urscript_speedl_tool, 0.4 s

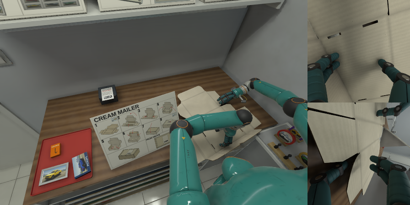R 465 718 625, -82 53 -23, -44 -83 -34, 52, tips 0 -35 145, 12 34 147, -12 34 147. L 394 741 389, -4 99 14, -14 -15 98, 93, tips 0 56 145, 12 -54 146, -12 -54 146. Base. Camera 1605, 1 76 65, 100 -1 0

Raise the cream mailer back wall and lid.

speedl(in_tool([0.007, 0.051, 0.074, -0.18, -0.05, -0.04]), a=5) # right
rq_move(162) # right
set_thumb([0.000, 0.013, -0.003]) # right
set_index([0.000, -0.011, -0.003]) # right
set_middle([0.000, -0.011, -0.003]) # right
speedl(in_tool([0.001, 0.002, -0.001, 0.08, 0.00, 0.00]), a=5) # left
rq_move(67) # left
set_thumb([0.000, 0.001, 0.002]) # left
set_index([0.000, 0.000, 0.000]) # left
set_middle([0.000, 0.000, 0.000]) # left
set_base([0.000, 0.000, 0.000])
